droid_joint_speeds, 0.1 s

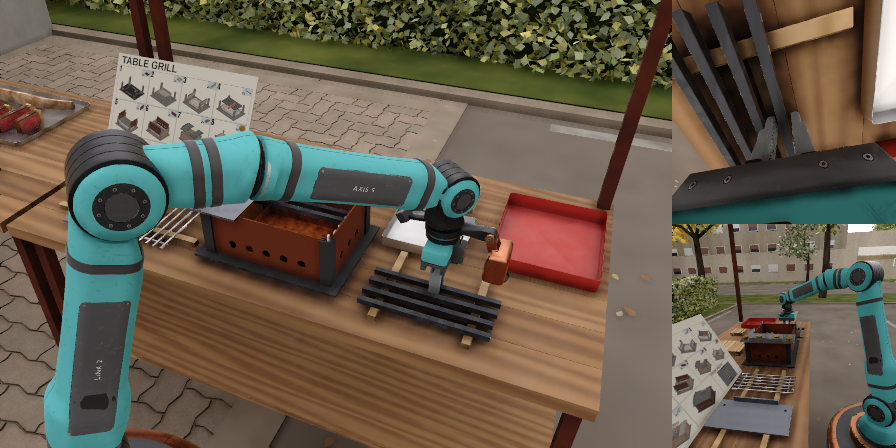R joints 27 12 98 0 70 48, 682 -316 25, 0 0 -100, 96 27 0, 20. Base. Camera -106 -711 796, 62 52 -59, 64 -77 0

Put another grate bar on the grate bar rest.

[0.00, -0.04, -0.11, 0.00, 0.14, 0.00, 0.76, 0.000, 0.000, 0.00]
